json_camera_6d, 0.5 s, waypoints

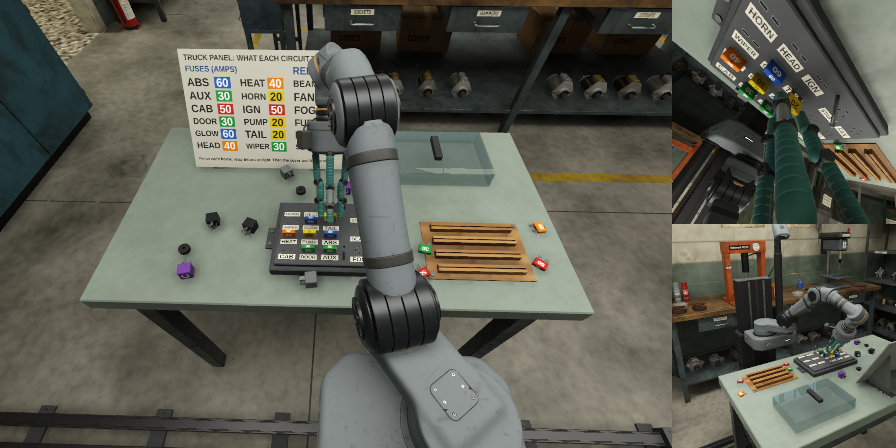R -13 -25 719, -1 95 31, 2 -31 95, 34. Base. Head 2 54. Camera 646, 0 -59 -80
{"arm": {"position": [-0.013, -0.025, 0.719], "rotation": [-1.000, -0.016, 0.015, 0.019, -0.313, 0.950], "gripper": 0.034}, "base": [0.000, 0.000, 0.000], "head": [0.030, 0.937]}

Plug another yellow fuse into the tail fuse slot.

{"arm": {"position": [-0.012, -0.021, 0.728], "rotation": [-1.000, -0.022, 0.015, 0.020, -0.278, 0.960], "gripper": 0.025}, "base": [0.000, 0.000, 0.000], "head": [0.028, 0.936]}
